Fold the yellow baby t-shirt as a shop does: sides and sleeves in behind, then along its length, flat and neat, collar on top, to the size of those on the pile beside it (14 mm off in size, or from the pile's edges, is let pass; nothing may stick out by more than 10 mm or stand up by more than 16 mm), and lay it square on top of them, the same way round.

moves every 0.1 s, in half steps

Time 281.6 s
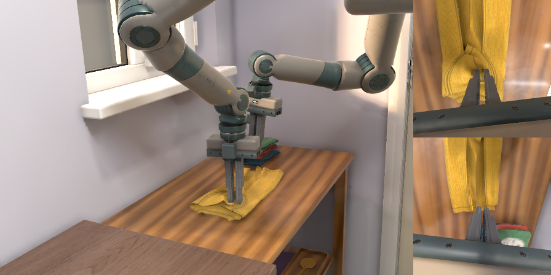C516 R531608588490599505417489555006e621553594 L512624533500600500594500467010e471503482

R510498496502516506500 L500484500500498500500
R510498496500518506500 L502480500500496500500
R510500494500520506500 L502476500
R510498494500522508504 L502474500500494500500
R512500494500526510500 L500474502500492500500
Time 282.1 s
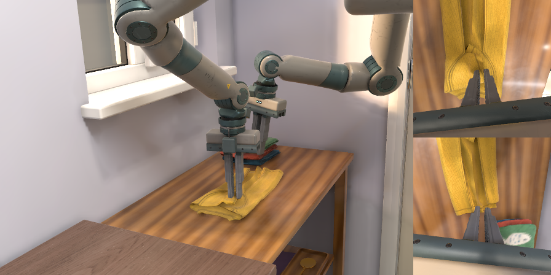C516 R533608587486599507427485567012e625554591 L512620533500600500595500470010e470501481

R514498492500528510503 L500474502500490500504
R514498494500530512500e531514461 L502472502500490500500
R514498492500530512500 L502472504500488500500
R516500492500532512500 L502474506500486500500
R516498494498532512504 L500476508500484500500
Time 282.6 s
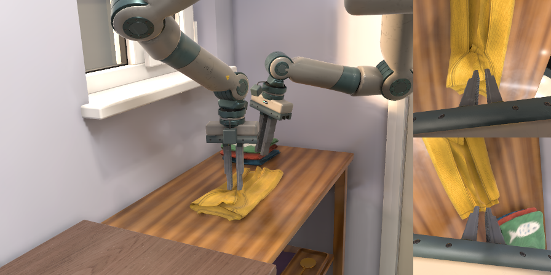C516 R536608586480597510444480581019e632556584 L513614534500600500598500478014e468498481

R514498494498534514500 L500478514500482500500
R514498494498534514500 L501478520500478500500
R514498494496534514500 L503478532500472500500
R514498494496534514504 L505478540500466500504
R514500494494536514500 L507480552500460500500
